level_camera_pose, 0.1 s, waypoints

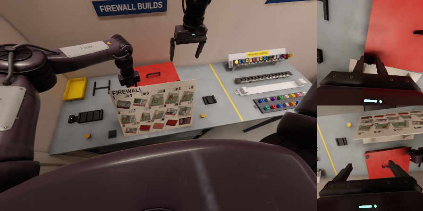R 119 326 439, 0 100 0, -99 0 -17, 110. L -162 553 429, 0 100 0, 95 0 32, 34. Base. Camera 666, 0 87 49, 100 0 0
R530581360500600500401500483110 L459638357500600500595500532034 B500500500

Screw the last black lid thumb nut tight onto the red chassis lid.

L459638357500600500572500570034
